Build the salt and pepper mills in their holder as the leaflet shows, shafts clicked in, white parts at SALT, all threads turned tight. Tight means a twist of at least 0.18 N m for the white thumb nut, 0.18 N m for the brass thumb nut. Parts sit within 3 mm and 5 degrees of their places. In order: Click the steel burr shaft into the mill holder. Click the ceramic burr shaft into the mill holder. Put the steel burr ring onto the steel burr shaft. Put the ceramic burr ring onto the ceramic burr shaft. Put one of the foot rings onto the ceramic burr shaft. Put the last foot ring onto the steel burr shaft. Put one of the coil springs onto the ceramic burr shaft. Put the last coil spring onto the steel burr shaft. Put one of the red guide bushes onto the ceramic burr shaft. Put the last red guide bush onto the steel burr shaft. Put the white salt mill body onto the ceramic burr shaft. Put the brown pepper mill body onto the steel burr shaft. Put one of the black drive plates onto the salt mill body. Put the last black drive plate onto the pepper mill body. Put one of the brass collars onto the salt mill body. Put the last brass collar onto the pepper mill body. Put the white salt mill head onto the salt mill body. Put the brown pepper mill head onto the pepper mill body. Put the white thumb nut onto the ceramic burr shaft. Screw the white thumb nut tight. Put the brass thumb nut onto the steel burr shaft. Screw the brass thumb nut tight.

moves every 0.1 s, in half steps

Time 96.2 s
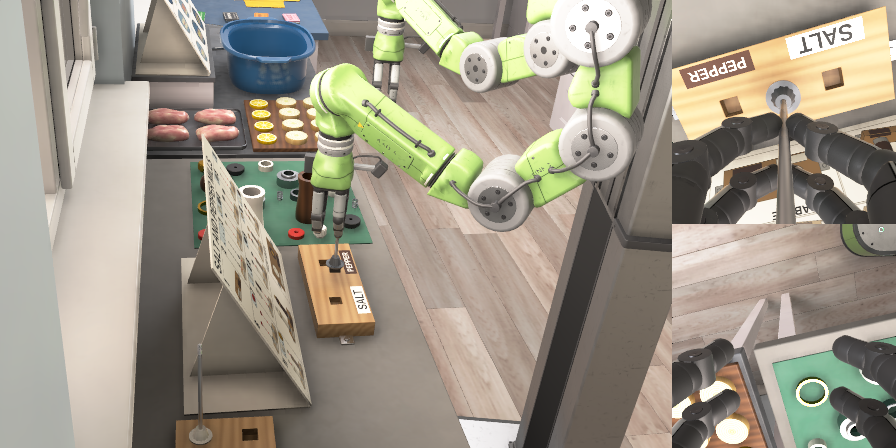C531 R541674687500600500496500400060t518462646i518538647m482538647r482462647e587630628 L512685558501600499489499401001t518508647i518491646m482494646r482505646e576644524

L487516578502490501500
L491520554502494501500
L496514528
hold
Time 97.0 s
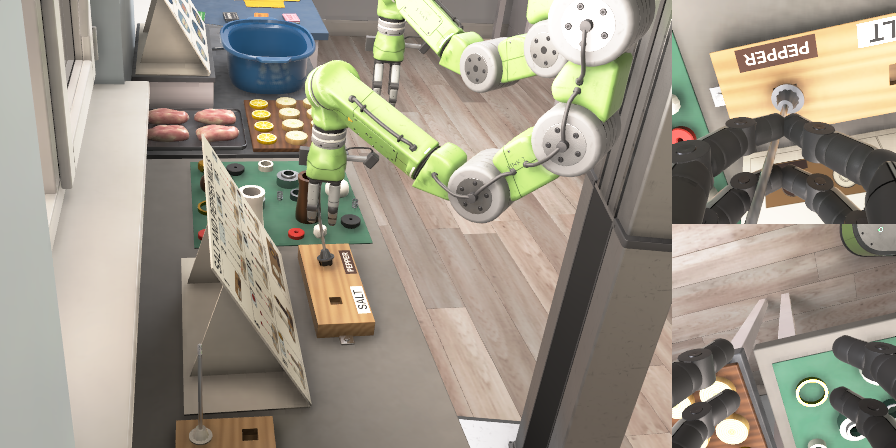C531 R541674687500600500496500400060t518462646i518538647m482538647r482462647e587630628 L510688571500600500495500400000t519505646i518494645m482494645r482504646e571645530

L500500500500496500500
L500502500500488500500
L500504500500482500500
L500506500502484501500t500499499i500501499m500503499r500497498
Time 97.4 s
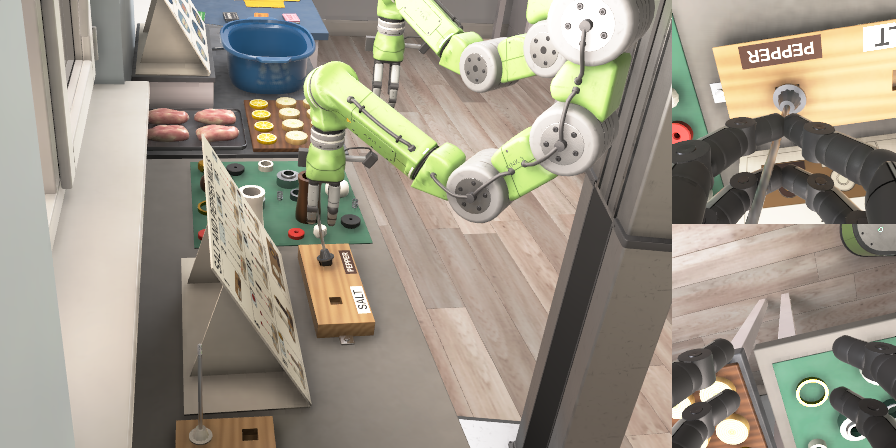C531 R541674687500600500496500400060t518462646i518538647m482538647r482462647e587630628 L509689571500600499502499400000t519505646i518494645m482494645r482505646e571645530

L501504498502488501500m500502499
L501502498t500499500r500498499
hold
hold
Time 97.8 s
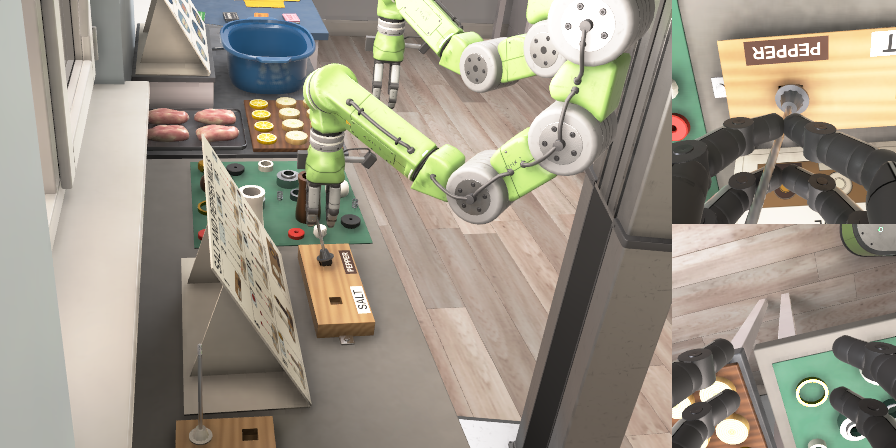C531 R541674687500600500496500400060t518462646i518538647m482538647r482462647e587630628 L509690571500600500507500400000t519506646i518493645m482493646r482506646e571646530

Lt500499499
hold
Lt500498499
L503500497
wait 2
L501498496i500503499
hold
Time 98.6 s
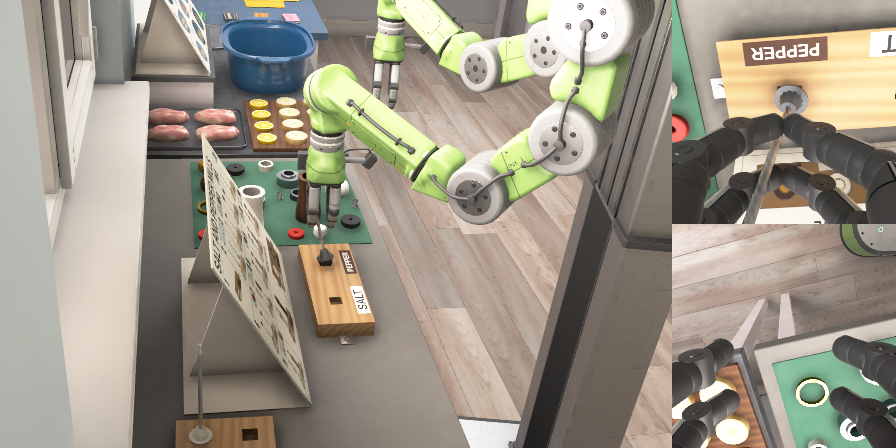C531 R541674687500600500496500400060t518462646i518538647m482538647r482462647e587630628 L509690571500600500507500400000t519506646i518493645m482493646r482506646e571646530

hold
L502498501
L502498505500502500500r500496498
hold
hold
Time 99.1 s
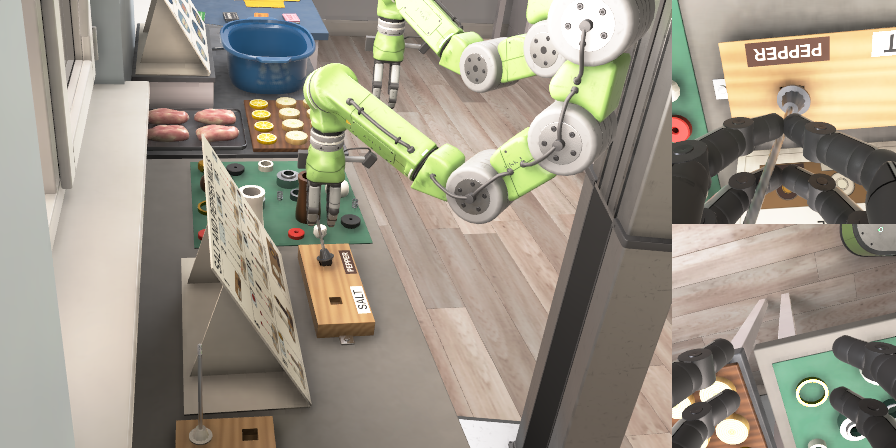C531 R541674687500600500496500400060t518462646i518538647m482538647r482462647e587630628 L509690572500600500506500400000t519506646i518493645m482493646r482506646e571646530

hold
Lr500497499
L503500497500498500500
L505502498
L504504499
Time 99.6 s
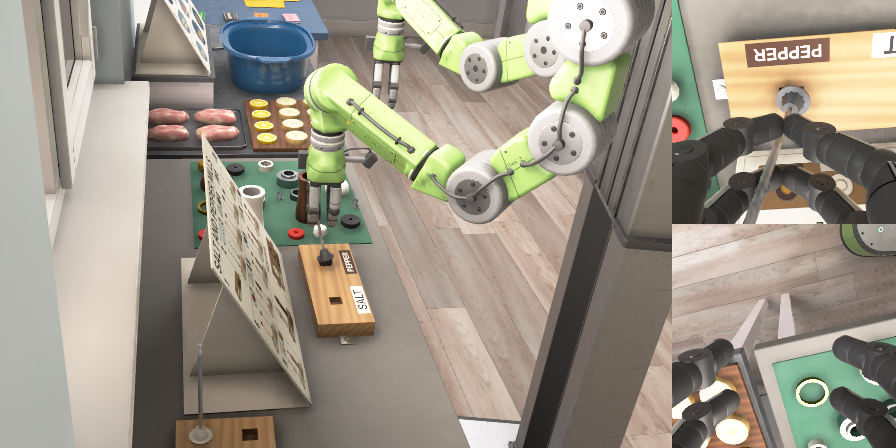C531 R541674687500600500496500400060t518462646i518538647m482538647r482462647e587630628 L509690572500600500507500400000t519506646i518493645m482493646r482506646e571646530

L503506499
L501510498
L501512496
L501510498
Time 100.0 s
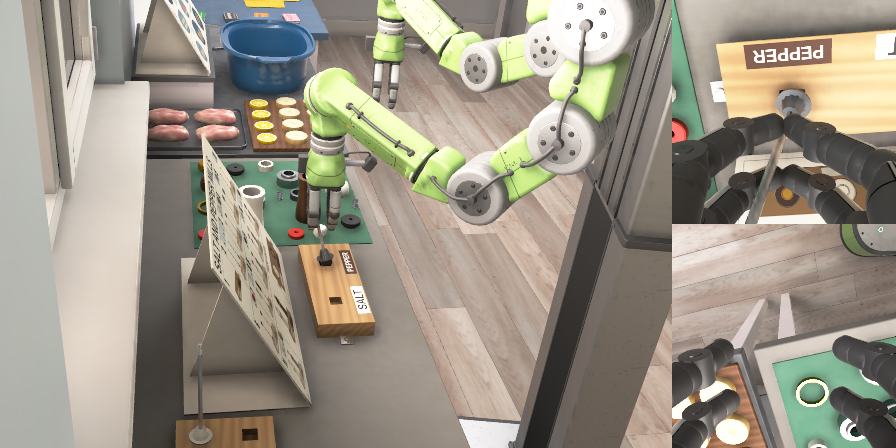C531 R541674687500600500496500400060t518462646i518538647m482538647r482462647e587630628 L509692572501600500507500400000t519506646i518493645m482493646r482506646e571647530

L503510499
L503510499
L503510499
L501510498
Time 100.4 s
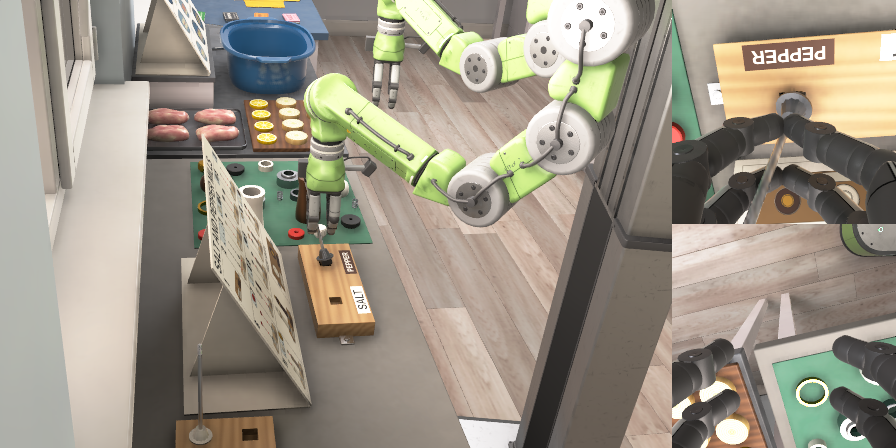C531 R541674687500600500496500400060t518462646i518538647m482538647r482462647e587630628 L509695572501600500507500400000t519506646i518493645m482493646r482506646e572647530

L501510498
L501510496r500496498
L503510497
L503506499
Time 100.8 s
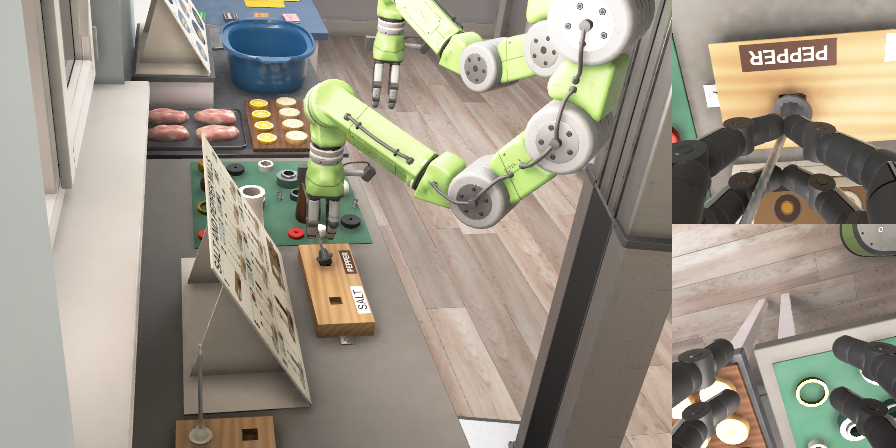C531 R541674687500600500496500400060t518462646i518538647m482538647r482462647e587630628 L509697572500600500507500400000t519506646i518493645m482493646r482506646e572648530

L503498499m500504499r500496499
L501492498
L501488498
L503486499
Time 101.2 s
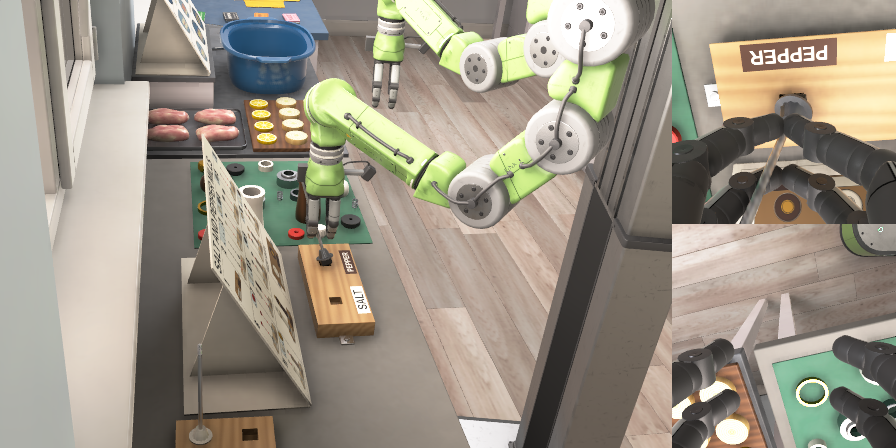C531 R541674687500600500496500400060t518462646i518538647m482538647r482462647e587630628 L509696572500600500507500400000t519506646i518493645m482493646r482506646e572648530

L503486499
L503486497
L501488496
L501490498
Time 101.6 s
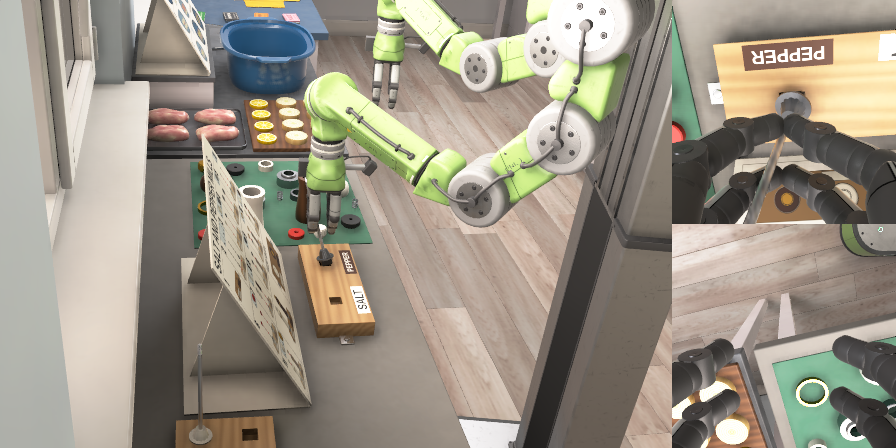C531 R541674687500600500496500400060t518462646i518538647m482538647r482462647e587630628 L509694572500600500507500400000t519506646i518493645m482493646r482506646e572647530

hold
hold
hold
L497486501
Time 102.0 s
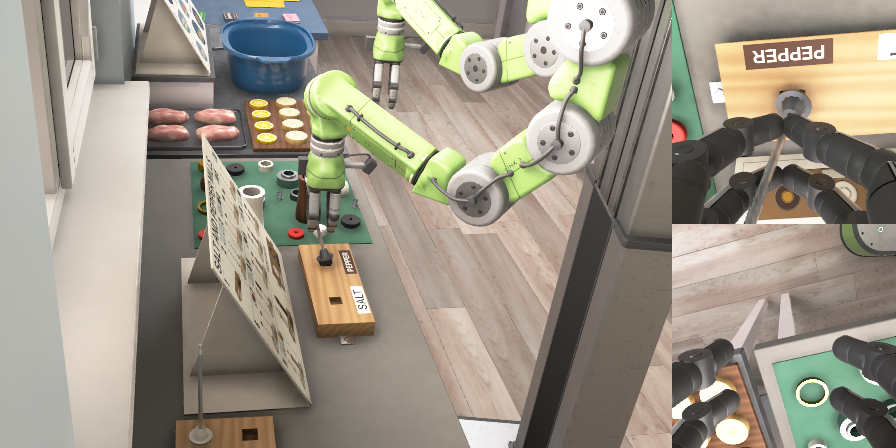C531 R541674687500600500496500400060t518462646i518538647m482538647r482462647e587630628 L509693572501600500507500400000t519506646i518493645m482493646r482506646e572647530

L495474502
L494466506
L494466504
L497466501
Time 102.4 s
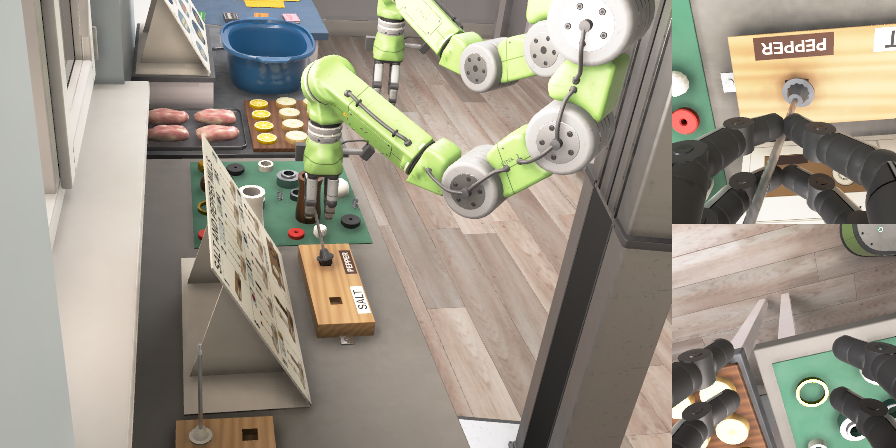C531 R541674687500600500496500400060t518462646i518538647m482538647r482462647e587630628 L508687573500600500507500400000t519506646i518493645m482493646r482506646e569644532

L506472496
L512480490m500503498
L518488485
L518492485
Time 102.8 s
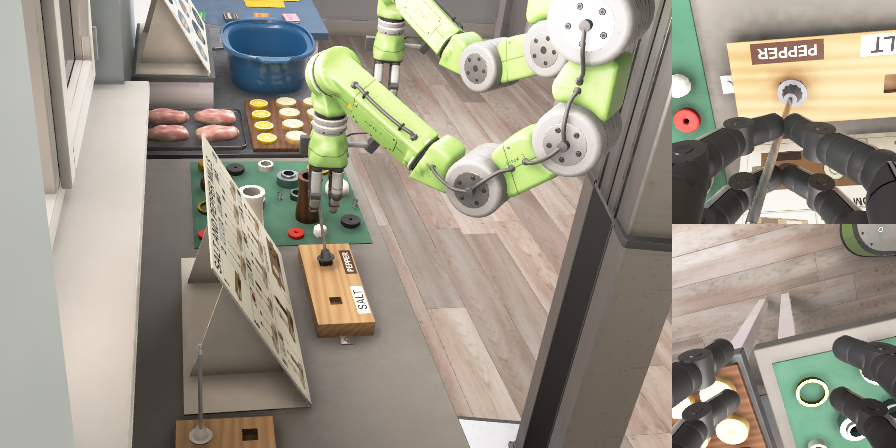C531 R541674687500600500496500400060t518462646i518538647m482538647r482462647e587630628 L510683572500600500507500400000t519506646i518493645m482493646r482506646e570643531

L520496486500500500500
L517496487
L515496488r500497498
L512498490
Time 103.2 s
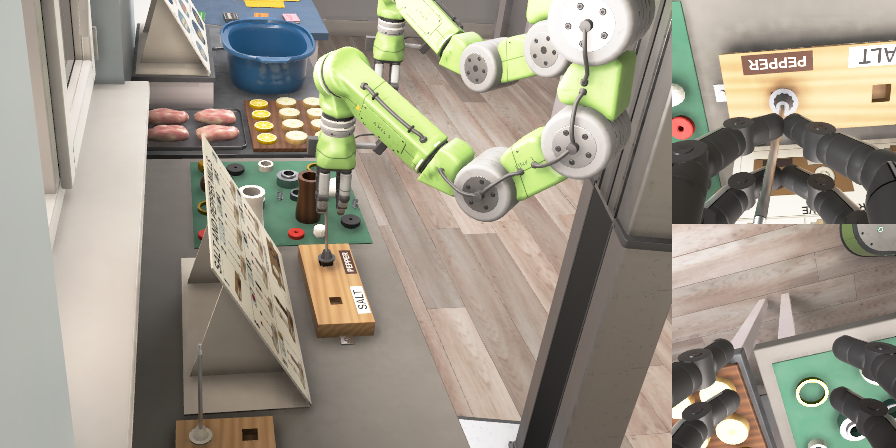C531 R541674687500600500496500400060t518462646i518538647m482538647r482462647e587630628 L513682569500600500507500400000t519506646i518493645m482492646r482505646e573644529

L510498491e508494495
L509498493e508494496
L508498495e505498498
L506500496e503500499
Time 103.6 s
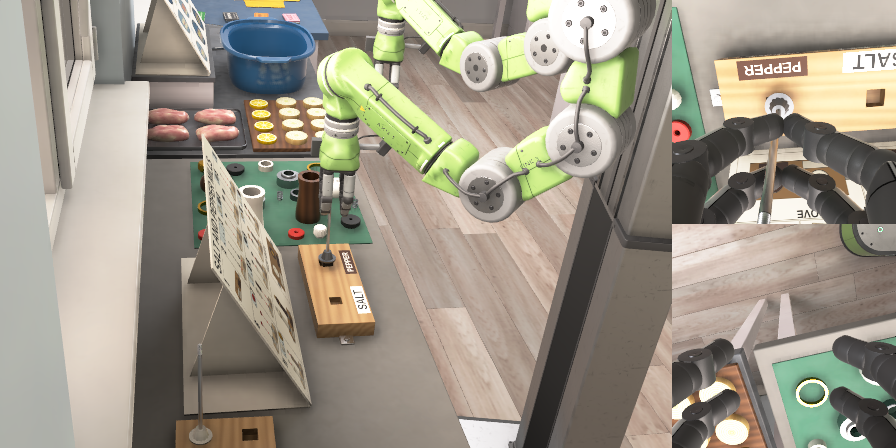C531 R541674687500600500496500400060t518462646i518538647m482538647r482462647e587630628 L515682568500600500507500400000t519506646i518493645m482493645r482506646e575643527

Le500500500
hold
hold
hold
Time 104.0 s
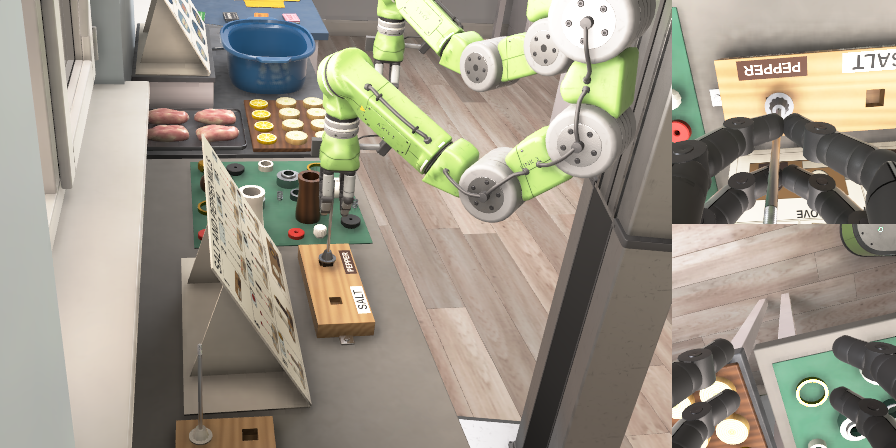C531 R541674687500600500496500400060t518462646i518538647m482538647r482462647e587630628 L515682568500600500507500400000t519506646i518493645m482493645r482506646e575643527

hold
Lt500501500i500501500m500500499r500500499
Lt500507501i500494501m500493501r500508501
Lt500512501i500489501m500489501r500513501
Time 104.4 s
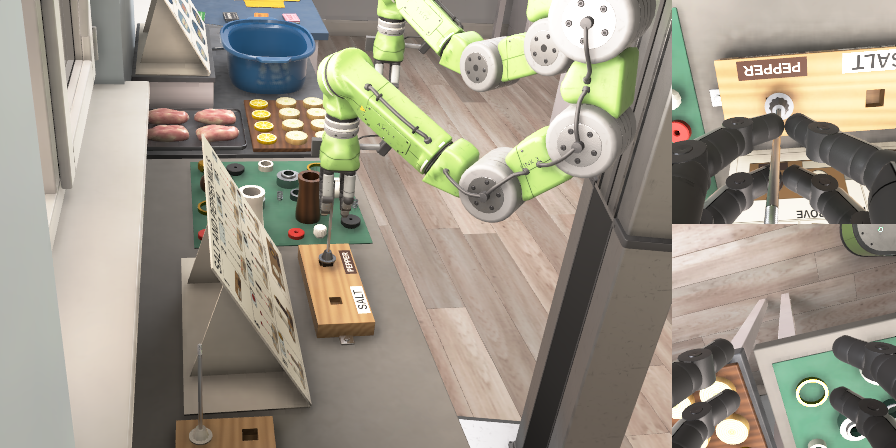C531 R541674687500600500496500400060t518462646i518538647m482538647r482462647e587630628 L515682568500600500507500400003t519510646i518491646m482490646r482509646e575643527

Lt500511500i500489501m500489501r500513501
Lt500507500
Lm500497500r500503500
hold
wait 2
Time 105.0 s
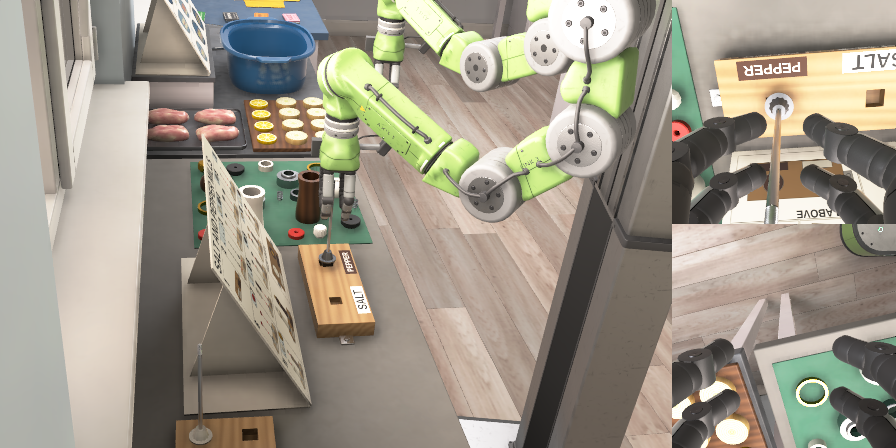C531 R541674687500600500496500400060t518462646i518538647m482538647r482462647e587630628 L515682568500600500507500400022t519519647i518481647m482481646r482519646e575643527

L494506500
L487516500
L483520500
L482520502
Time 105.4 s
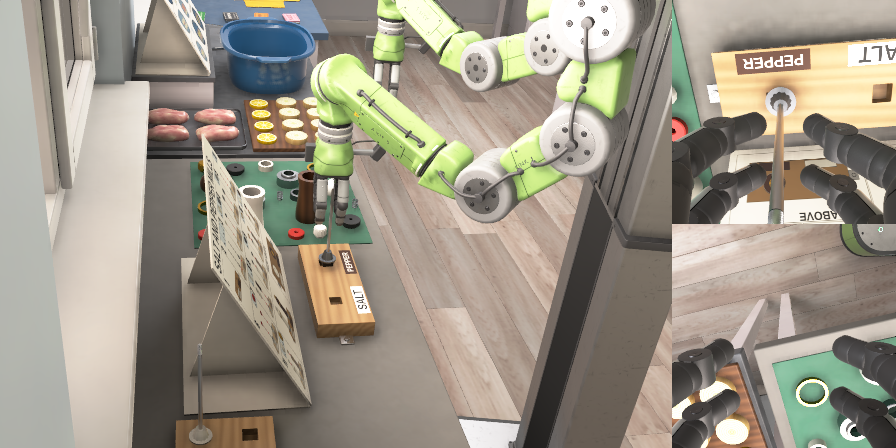C531 R541674687500600500496500400060t518462646i518538647m482538647r482462647e587630628 L512685569500600500507500400022t519519647i518481647m482481646r482519646e574644528

L484520503
L487520500501500503500
L492520497
L496520499
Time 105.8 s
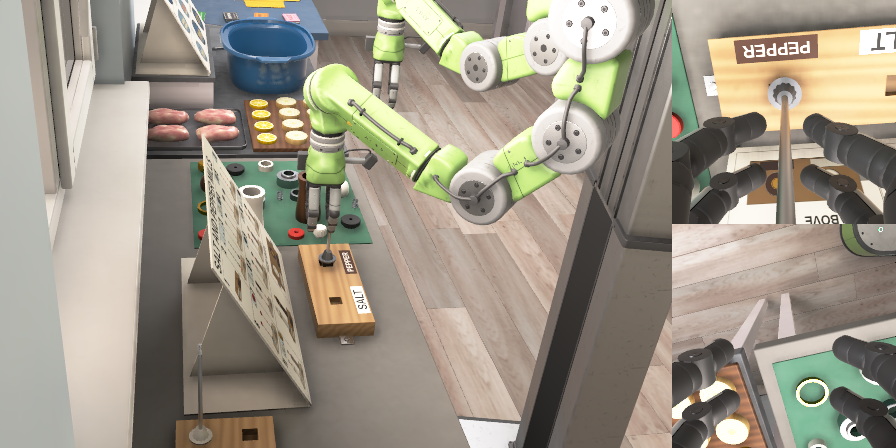C531 R541674687500600500496500400060t518462646i518538647m482538647r482462647e587630627 L509690569500600500507500400022t519519647i518481647m482481646r482519646e572645529

L501516498
L501510498
hold
hold
hold
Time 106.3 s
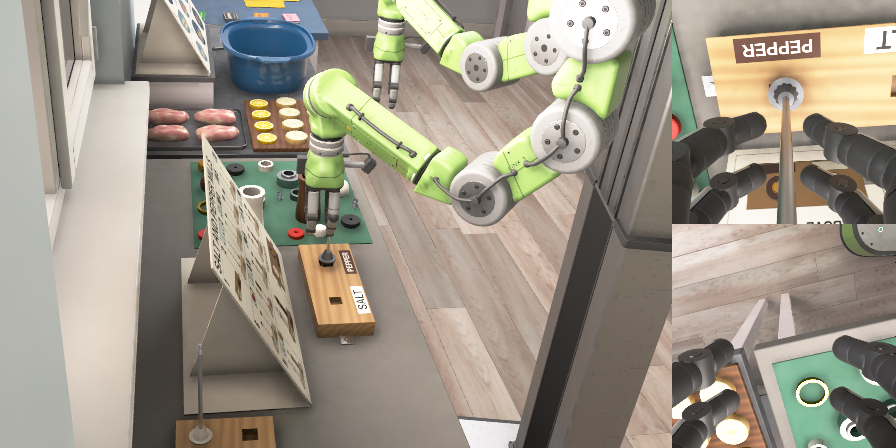C531 R542674687500600500496500400060t518462646i518538647m482538647r482462647e587630628 L509691569500600500507500400022t519519647i518481647m482481646r482519646e572646529

Lt500495500i500505500m500504500r500495500
hold
Lt500495500i500505500m500504500
Lt500495500i500505500m500504500r500495500
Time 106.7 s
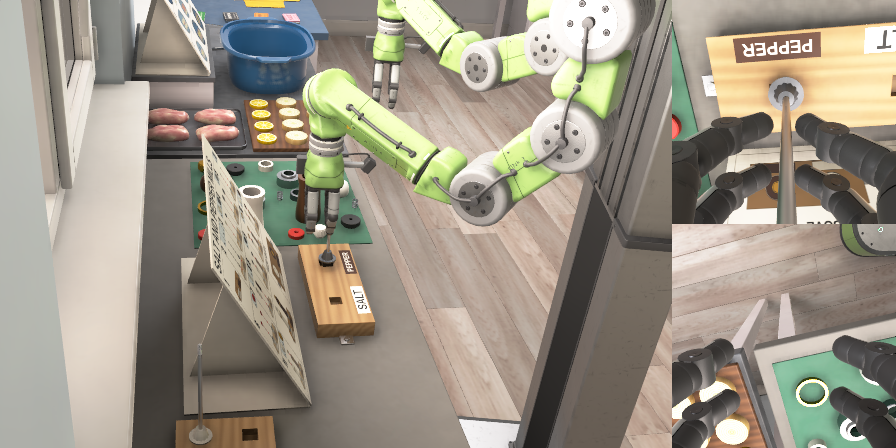C531 R541674687500600500496500400060t518462646i518538647m482538647r482462647e587630628 L508691569500600500507500400012t519514647i518486647m482485646r482515646e572646529

Lt500495500i500505500m500504500r500495500
Lt500495500i500505500m500504500r500495500
Lt500495500i500506500m500504500r500495500
Lt500500499i500505500m500504500r500495500
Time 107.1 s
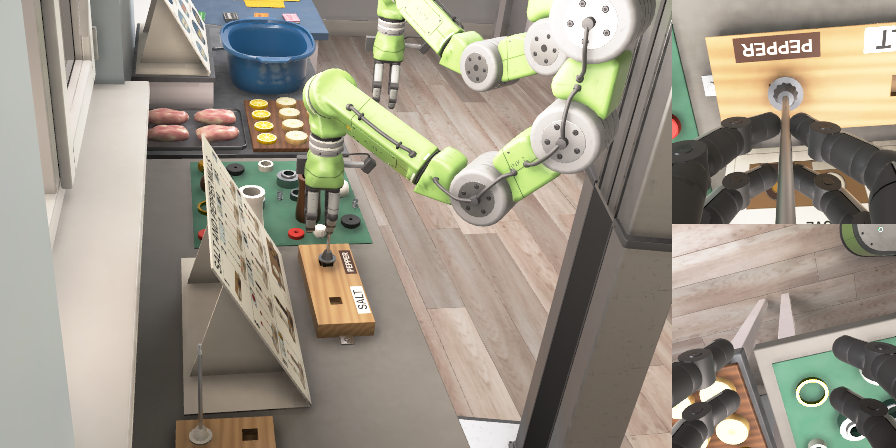C531 R541674687500600500496500400060t518462646i518538647m482538647r482462647e587630628 L508691569500600500507500400003t519510647i518491647m482489646r482509647e572646529

Lt500501499i500501499m500504500r500495500
Li500500499m500504500r500496500
Lm500505500
Lt500499500i500503499m500502499r500498499
Lt500495498i500509497m500506497r500493496
Lr500492496
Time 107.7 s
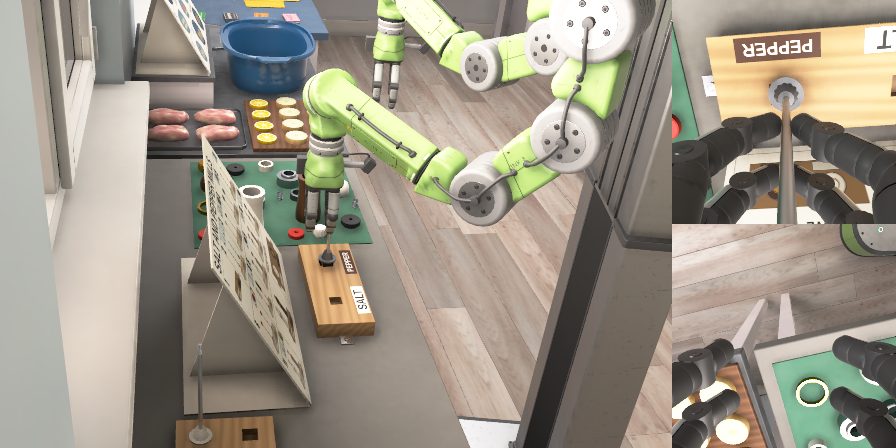C531 R541674687500600500496500400060t518462646i518538647m482538647r482462647e587630628 L508691569500600500507500400004t519511647i518491647m482492647r482506647e572646529

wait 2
L503500497
L503498497
L502496501500504500500
L499494502500510500500
L499494504500512500500
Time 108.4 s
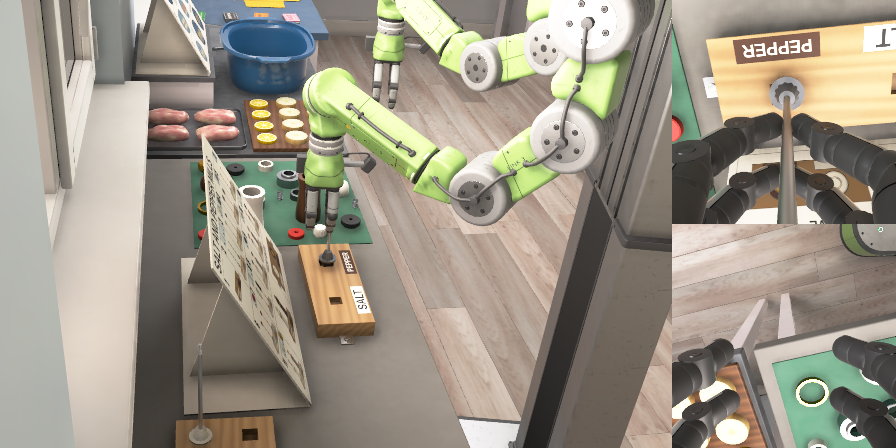C531 R541674687500600500496500400060t518462646i518538647m482538647r482462647e587630628 L508691569500600500504500400002t519510646i518492647m482493646r482505646e572646529

L499496504500510500500
L501498503
L502498501
hold
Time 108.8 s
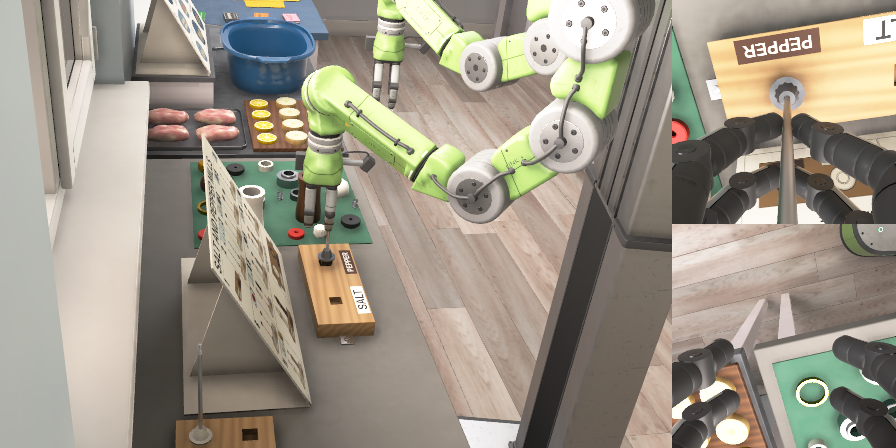C531 R541674687500600500496500400060t518462646i518538647m482538647r482462647e587630628 L508690570500600500500500400002t519510646i518492647m482493646r482505646e571645529

hold
L500496500500502500500
L497496503
hold
hold
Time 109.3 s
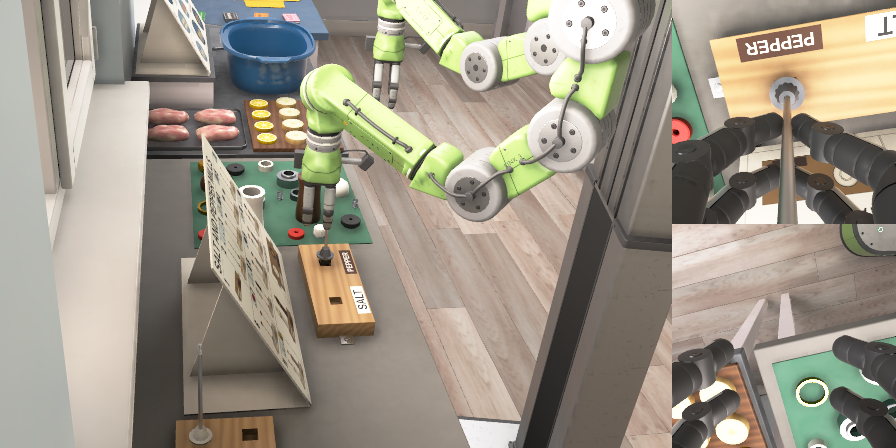C531 R541674687500600500496500400060t518462646i518538647m482538647r482462647e587630627 L507690571500600500499500400002t519510646i518492647m482493646r482505646e570645530

hold
hold
L503500499
L503504499
L503504499
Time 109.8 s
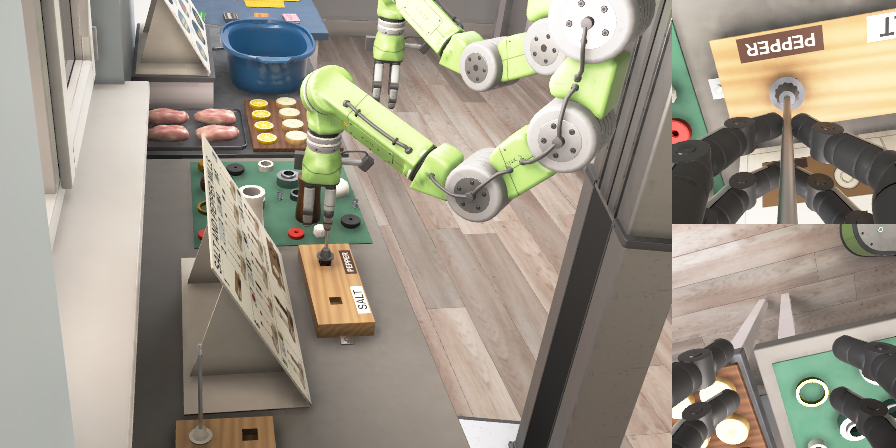C531 R541674687500600500496500400060t518462646i518538647m482538647r482462647e587630627 L508691571500600500499500400002t519510646i518492647m482493646r482505646e571645530

L501504498
L501506498
L501510498
L503510499
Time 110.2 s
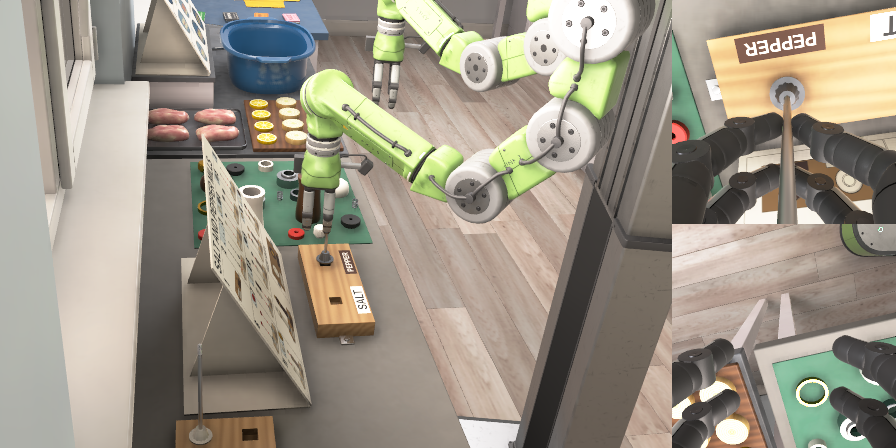C531 R541674687500600500496500400060t518462646i518538647m482538647r482462647e587630628 L507693571500600500499500400002t519511646i518492647m482493646r482505646e571645530

L503510499
L503510499
L501510498
L503514497
